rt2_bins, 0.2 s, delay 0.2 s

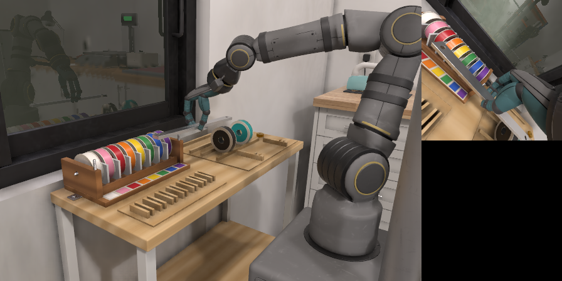R 437 8 101, 7 0 -100, 100 0 7, 14, tips 13 25 104, 17 52 105, 3 52 106. Base. Camera -76 667 322, 55 -78 -30, -81 -58 2

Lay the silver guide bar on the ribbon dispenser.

0 137 155 128 128 128 128 255 128 128 128 128 128 128 128 128 128 128 128 128
